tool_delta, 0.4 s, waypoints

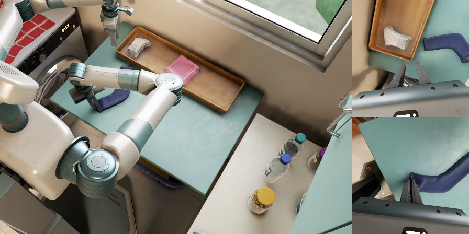R -285 1329 746, 9 100 5, 85 -10 51, 3. L -215 1239 1042, 0 100 -3, -7 -3 -100, 34. Base. Camera 2205, 4 88 47, 100 -5 0

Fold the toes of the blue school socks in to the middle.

R508565467520499500499 L500500499501500500500 B500500500
